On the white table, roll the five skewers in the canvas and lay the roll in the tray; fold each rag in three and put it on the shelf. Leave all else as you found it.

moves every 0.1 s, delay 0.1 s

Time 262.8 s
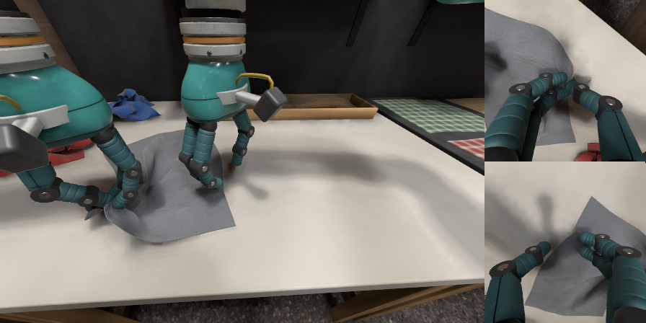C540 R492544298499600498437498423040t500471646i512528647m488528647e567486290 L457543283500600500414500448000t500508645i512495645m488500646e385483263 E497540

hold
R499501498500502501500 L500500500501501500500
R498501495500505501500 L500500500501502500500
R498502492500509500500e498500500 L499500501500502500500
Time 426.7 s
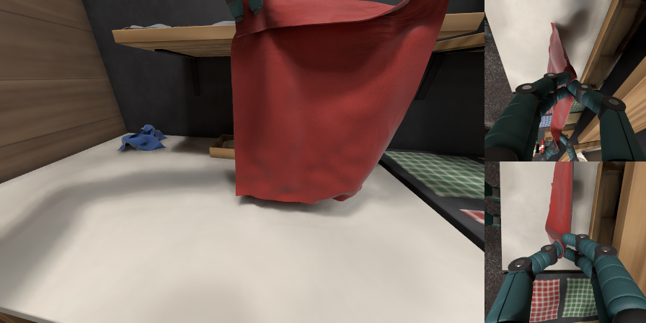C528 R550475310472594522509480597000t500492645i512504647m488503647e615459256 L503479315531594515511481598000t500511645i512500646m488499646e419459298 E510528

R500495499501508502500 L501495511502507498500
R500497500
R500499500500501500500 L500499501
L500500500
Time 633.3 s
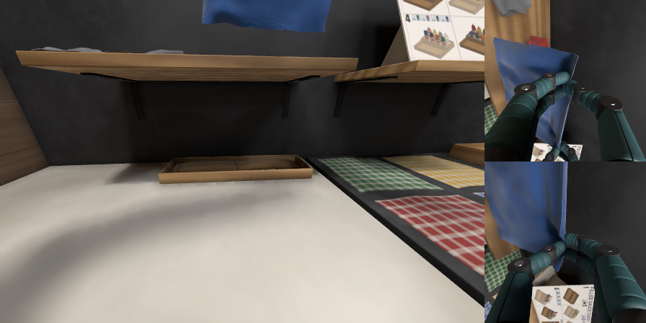C522 R532422343490550586494413550000t500492645i512506646m488504646e600412255 L493422339491551586495414550000t500508645i512497647m488496647e432420268 E495522

hold
hold
hold
hold
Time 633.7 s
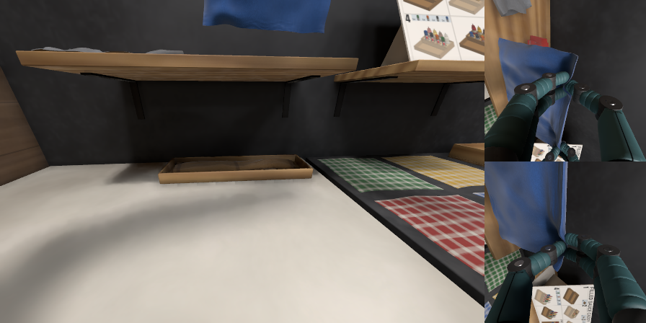C522 R532422343490550586494413550000t500492645i512506646m488504646e600412255 L493422339491551586495414550000t500508645i512497647m488496647e432420268 E495522

hold
hold
hold
hold
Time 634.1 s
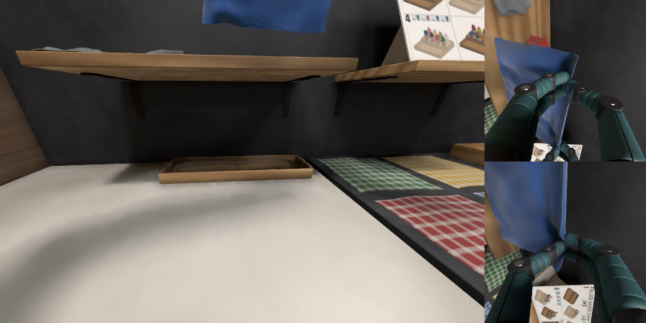C522 R532422343490550586494413550000t500492645i512506646m488504646e600412255 L493422339491551586495414550000t500508645i512497647m488496647e432420268 E495522

hold
hold
hold
hold
hold
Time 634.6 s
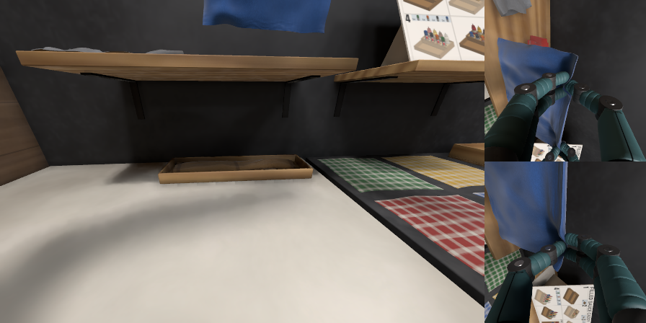C522 R532422343490550586494413550000t500492645i512506646m488504646e600412255 L493422339491551586495414550000t500508645i512497647m488496647e432420268 E495522

hold
hold
hold
hold
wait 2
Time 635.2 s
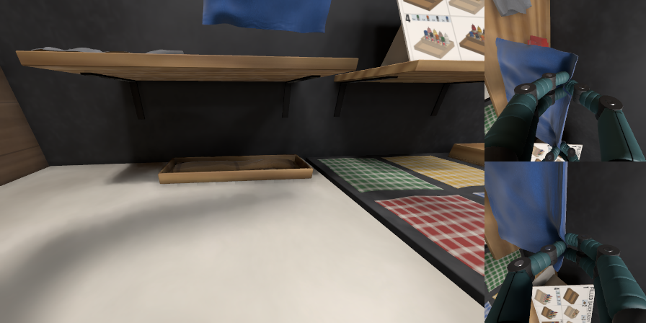C522 R532422343490550586494413550000t500492645i512506646m488504646e600412255 L493422339491551586495414550000t500508645i512497647m488496647e432420268 E495522

hold
R503503501 L498502501
R503505501500500500500 L498505501500499500500
R503509502 L498510501
R502511502 L498512501500499500500
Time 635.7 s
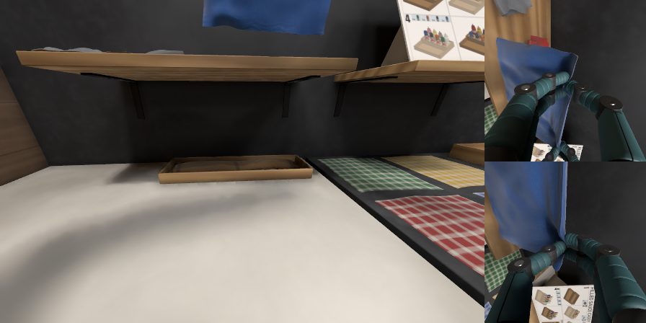C522 R532423343490550586494413549000t500492645i512506646m488504646e601413255 L494424339491550586495414550000t500508645i512497647m488496647e432421268 E495522

R502513502499499500500 L497514502
R502513502 L497514501500498500500
R502513503 L498514502
R502513504 L498514503
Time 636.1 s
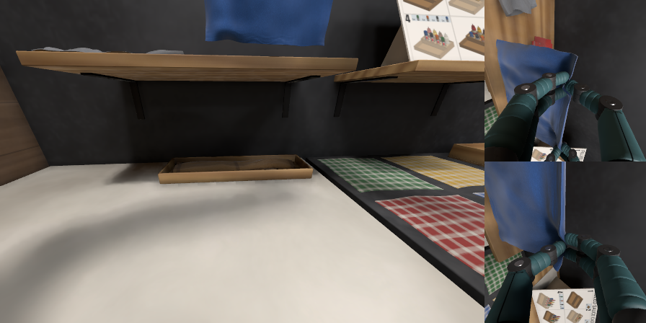C522 R532429344489550586494413550000t500492645i512506646m488504646e602414256 L494429339489550586494413550000t500508645i512497647m488496647e431424270 E495522

R502513505500500500500 L497514505
R502513506e500501501 L497513506
R502512508e499501502 L497512507
R501511508501501500500 L497511509501500500500
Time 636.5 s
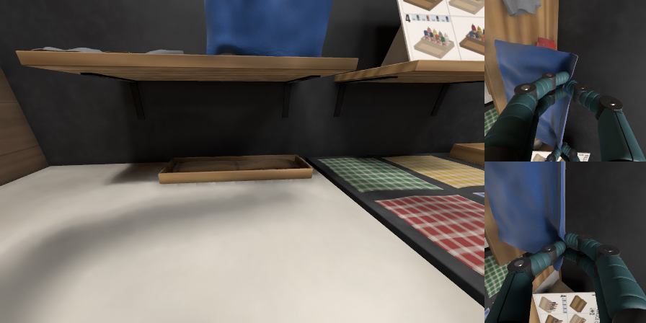C522 R532434346488550586494413549000t500492645i512506646m488504646e602415257 L493435341489550586494413550000t500508645i512497647m488496647e430426271 E495522

R502512509 L497511510
R502512510501501500500 L497511510501500501500
R502511510502501500500 L497510510502500501500e498503501
R501512510 L497511510
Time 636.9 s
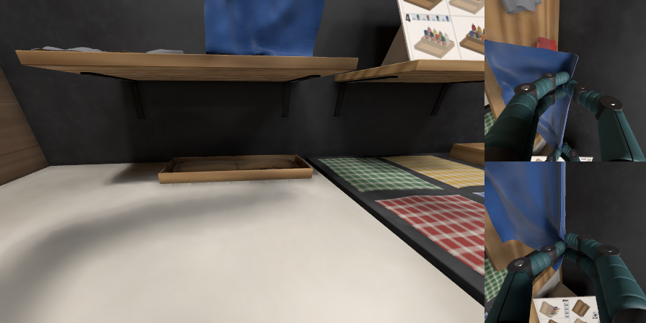C522 R532439350489548587494412547000t500492645i512506647m488504646e602417259 L493440346489548587495412548000t500508645i512497647m488496647e429429273 E495522

R501511510502501500500 L496510510502500500500
R501512511503501500500 L496512511503500500500
R502511511503501500500 L497511511503500500500
R502511510503501500500 L497511511503500501500
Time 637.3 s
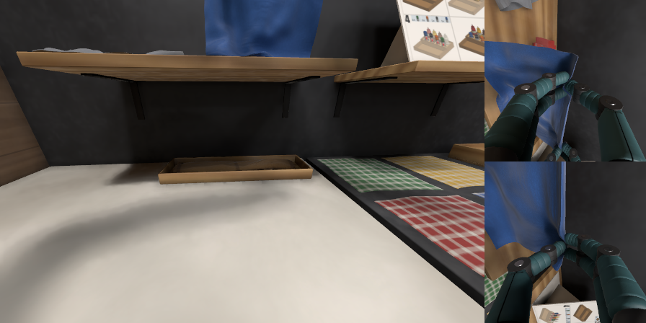C522 R531443354489545589495410544000t500492645i512506646m488504646e601419262 L493444349490545589495411545000t500508645i512497647m488496647e428432274 E495522

R502511510504501500500 L497510510504500501500
R502511510504501500500 L496510510504500500500
R501512510503501500500 L496511511503499500500
R501511511504501501500 L496511511504499501500
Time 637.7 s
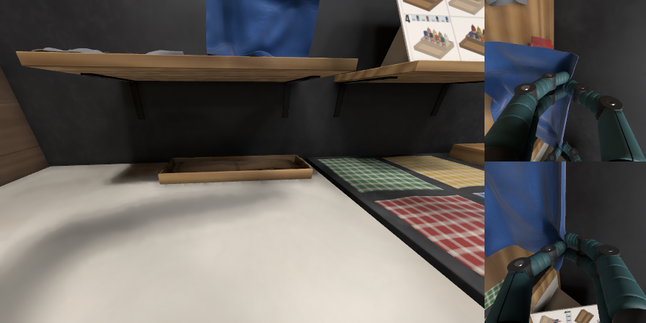C522 R531447358490540591495408539000t500492645i512506647m488504646e600421264 L492448353490540591496408540000t500508645i512497647m488496647e428435275 E495522

R503512511504500501500 L496510510505500501500
R502512510505500500500 L496511510505500500500
R502511510505501500500 L496511510505499500500
R502512510505501501500 L496511510505499501500
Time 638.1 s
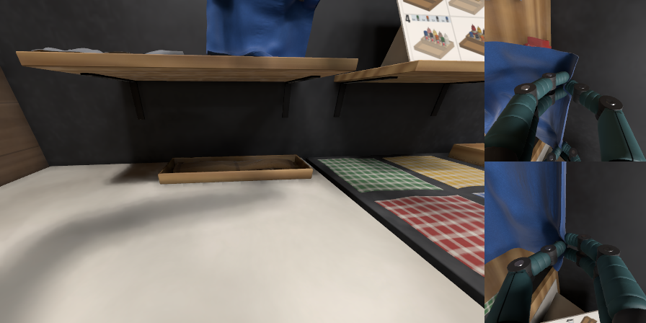C522 R530452362489532594496405532000t500492645i512506647m488504646e600425268 L492452358490532594497405532000t500508645i512497647m488496647e427439277 E495522

R503512510505501501500e499507506 L497511510505499501500
R503512510505501500500 L497511510505499500500
R502508508504501500500 L496508508504500500500
R502507505503501500500 L496506505
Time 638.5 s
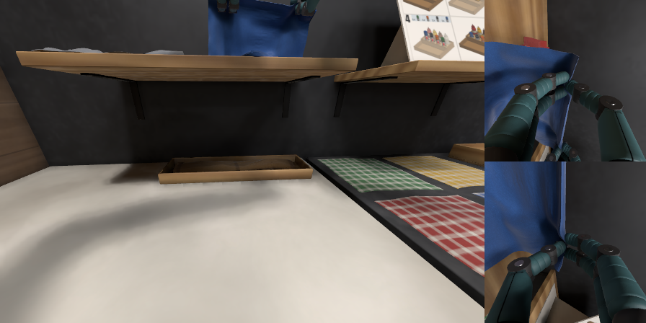C522 R530456366489526596497403526000t500492645i512506647m488504646e599428270 L492456362490526596497403526000t500508645i512497647m488496647e427442278 E495522

L497504503501499501500
hold
hold
hold
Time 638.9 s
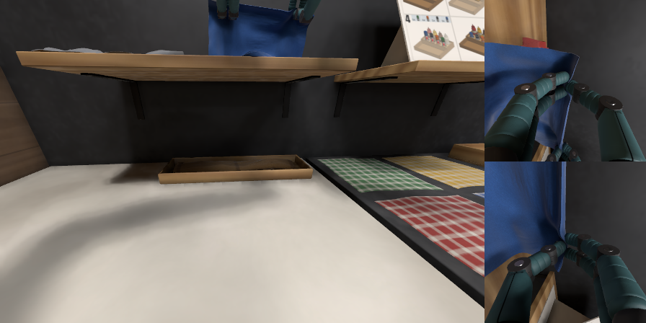C522 R530457366489524596497403524000t500492645i512506647m488504646e599429271 L491457362489524596498403524000t500508645i512497647m488496647e428443278 E495522

hold
hold
R504503502 L497502500
R504505502499501500500 L497504500499500499500
R503507500497501500500 L497506500497500499500
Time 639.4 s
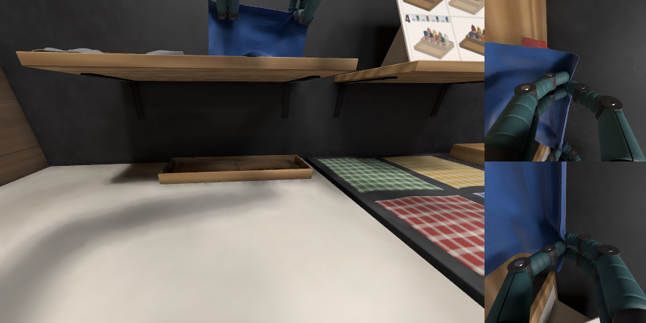C522 R530458366489524596497403524000t500492645i512506647m488504646e599429271 L491458362490525596498403525000t500508645i512497647m488496647e427443278 E495522

R503509499496501499500 L497507499496499500500
R504509496494500499500 L498507496494499500500
R504508494492500499500 L498507494492499499500
R504507493492501499500 L498506493492499499500
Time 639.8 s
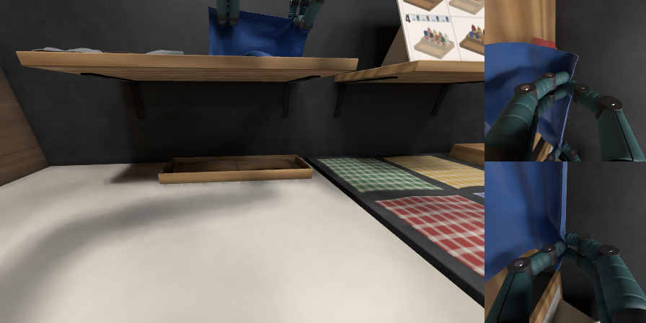C522 R530461364489532594496405532000t500492645i512506647m488504646e600428270 L492461360490533594497406533000t500508645i512497647m488496647e427443278 E495522

R504507493492501499500 L498507492493499499500
R504508493493501499500 L498507492494500499500
R504508493494501499500 L498507493494500499500
R504508493494501499500 L498508493494499500500
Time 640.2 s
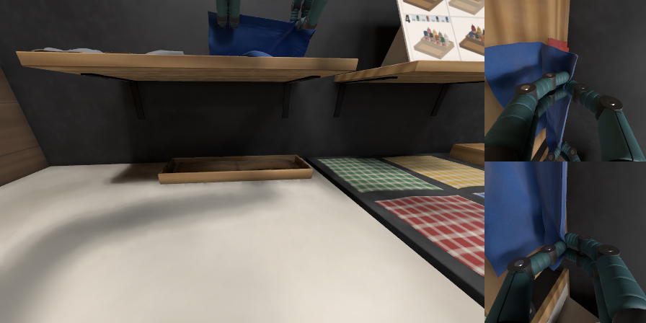C522 R530464361490541590495409541000t500492645i512506647m488504646e600427269 L492464357491542590496409542000t500508645i512497647m488496647e427443278 E495522

R504508493495501499500e502496496 L498508493495499500500
R504509493495501500500e501497497 L499507493495499499500
R503509493494501500500e501497497 L498508493494499499500
R503508494494501499500 L498508493495499500500
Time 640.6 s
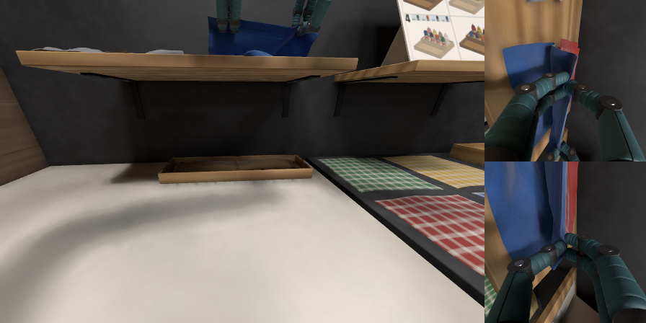C522 R531467357490548587495412548000t500492645i512506647m488504646e600425268 L492467353491549587495413548000t500508645i512497647m488496647e427443278 E495522

R503509494495500499500 L498509494495499500500
R504510494495500499500 L498510495494500499500
R504509494494501499500 L498509494494500499500
R503509494493501499500 L498509494493499499500
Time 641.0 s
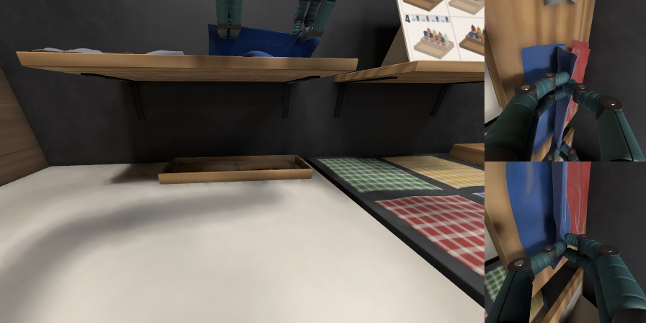C522 R531471354490555583494416554000t500492645i512506647m488504646e600425268 L493471350491555583494417555000t500508645i512497647m488496647e426444278 E495522

R503508494492501499500 L498508494492499499500
R503506496493500499500 L498506496493499500500
R503504498495500499500 L498504498495500500500
R503503499 L498502499
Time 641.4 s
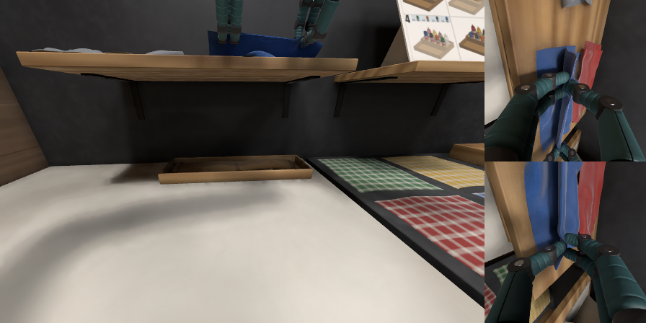C522 R532474352491562578493422562000t500492645i512506647m488504646e600425267 L493474348492563577494422563000t500508645i512497647m488496647e427444279 E495522

hold
L497501500500499500500
hold
hold
